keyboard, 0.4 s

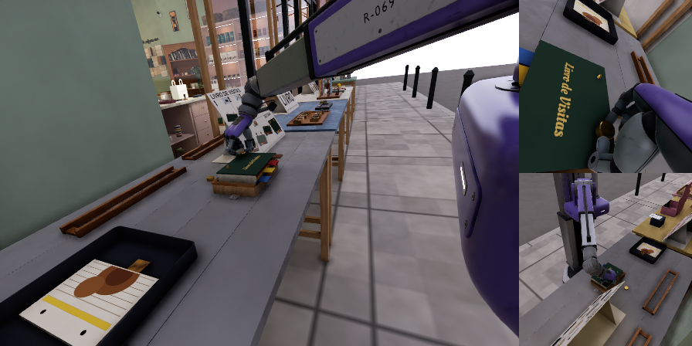R -89 246 739, 1 100 0, -77 1 -64, 5, tips 17 29 103, 18 64 104, 6 35 83, -9 31 75, -17 31 67. Base. Camera 1107, -5 39 92, 99 12 0

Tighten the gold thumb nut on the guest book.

> d3 e49 x5 thumb 0 3 0 index 0 -2 -1 middle 0 -2 -6 ring 0 -1 -5 little 1 -1 -6
